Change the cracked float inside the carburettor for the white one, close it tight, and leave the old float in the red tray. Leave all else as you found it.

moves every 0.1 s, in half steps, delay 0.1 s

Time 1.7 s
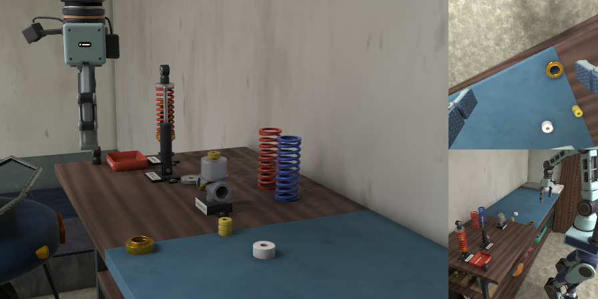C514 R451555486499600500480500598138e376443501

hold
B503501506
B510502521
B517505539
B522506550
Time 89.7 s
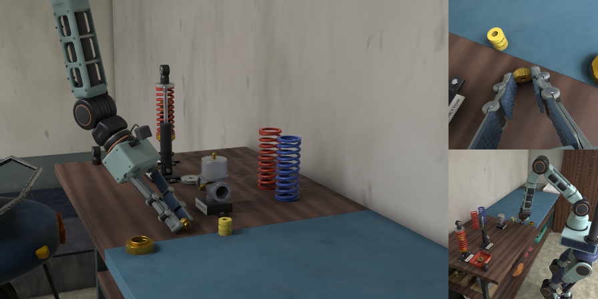C514 R483606533562571466452500412025e417471552

R500478498511498522500
R498488498513496528500
R498490500515496530500
R500490502515496528500
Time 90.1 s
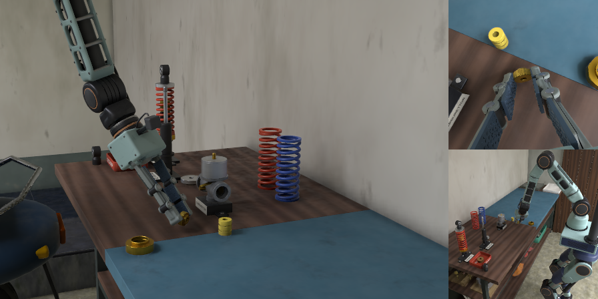C514 R483602533554579471453500412025e413464545

R502492502515496528500
R500494498515494530500
R500490496515494532500
R498490496515494532500
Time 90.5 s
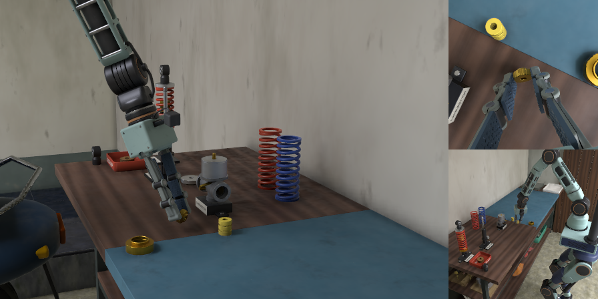C514 R483600533533593483456500410025e417460528

R496494496515494534500
R496494496515496534500
R496494494515496534500
R498496494515494532500
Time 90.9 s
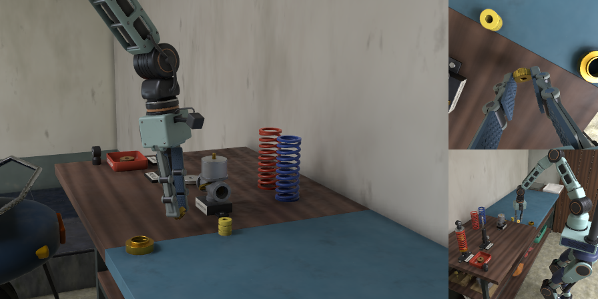C514 R482598533513599494459499409025e424464506

R498498494515494534500
R498502492513496534500
R498506494513496534500
R498510496513496534500
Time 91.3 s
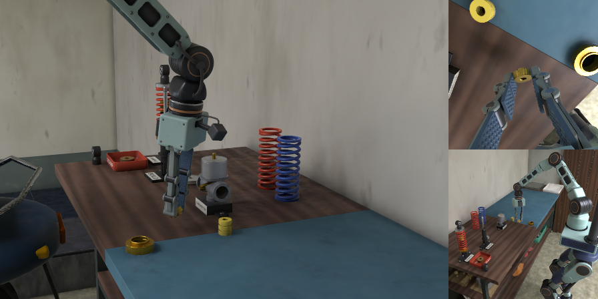C514 R482597532488599505462500407025e431474494

R498510498513496534500
R498510500513494532500
R498510500511494532500
R498510500511496534500
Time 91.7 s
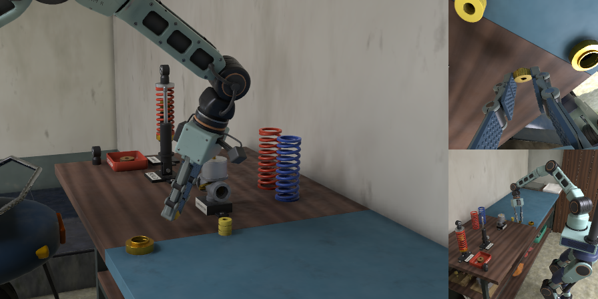C514 R482599531463592514465500406025e441490490

R496510500511496534500
R496510500511496534500
R498516500507496526500
R498524500502498514500
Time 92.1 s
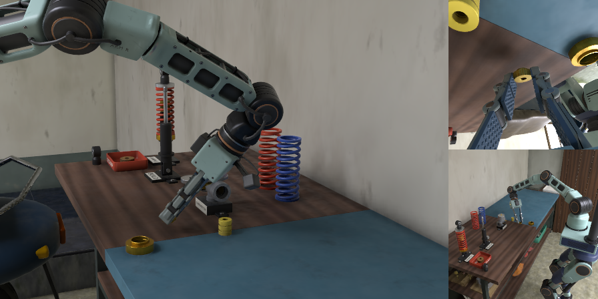C514 R481601531438576521469500405025e449510493

R498526500502498506500
R500522498
R500514500
hold
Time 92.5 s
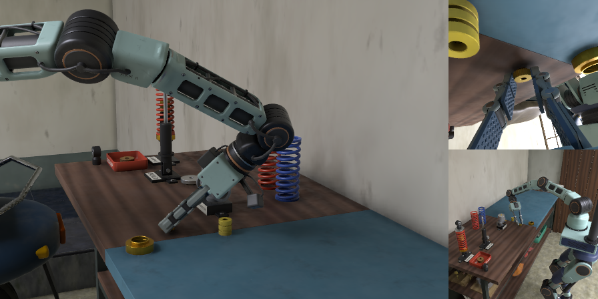C514 R481606531432570521470500405025e451519496

hold
R500508500500500500513
hold
R500504500
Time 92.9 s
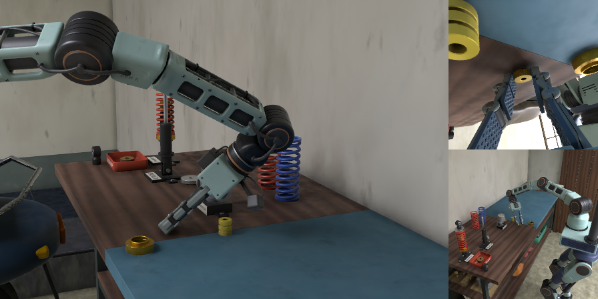C514 R481606531432570521470500405028e451520497

hold
R500500500498500498500
R500484500498500494500
R500470500498498490500
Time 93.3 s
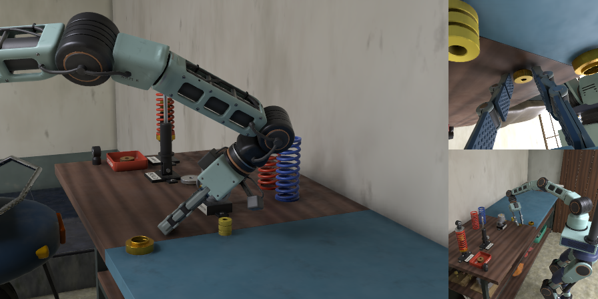C514 R481606531432570521470500405037e451520497

R502470500495492480500
R502480500493486472500
R500482500491486468500
R498484500493486468500
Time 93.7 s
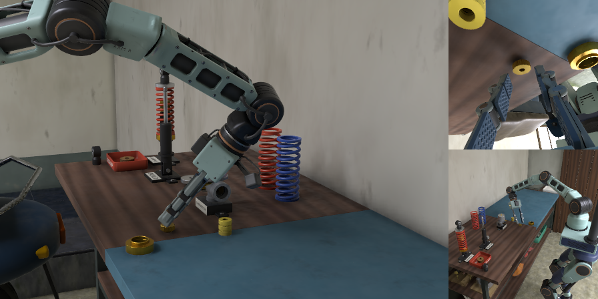C514 R481601531442580515476500403038e448505494

R496484500495486466500
R494488500495486468506
R494488502495486468500
R492492504497486466500
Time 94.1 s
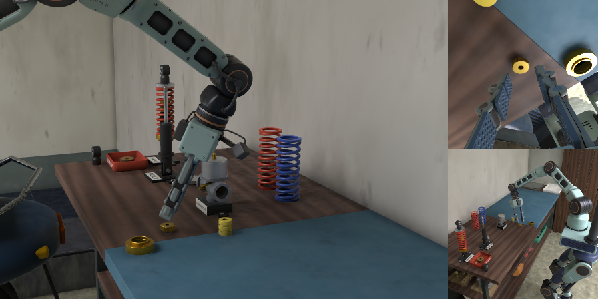C514 R480598531462592505486500401040e440487493

R490498502497486468500
R492504502499486468500
R496510502499486468500
R498512500501486470500
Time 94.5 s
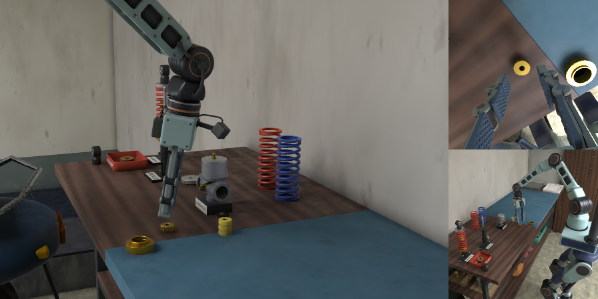C514 R478597531483599500496500400044e430473494

R500508502502492484500
hold
R502500500500500500500
R500500500
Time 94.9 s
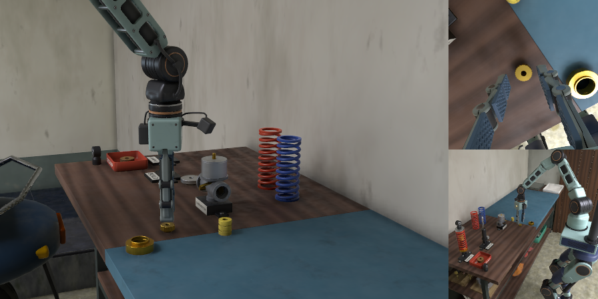C514 R478599532500600500504500400044e426468495

R500504500
R498520500
R498534500
R498532500
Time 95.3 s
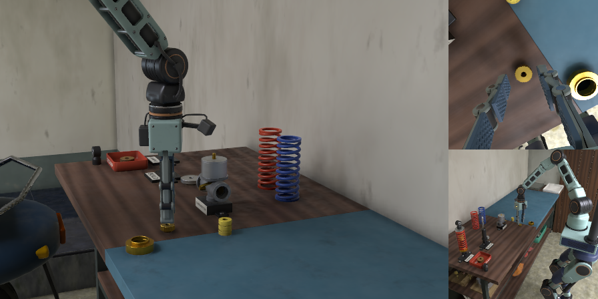C514 R478601532500600500504500400044e427469495

R500522500
R498512500
R500504500
hold
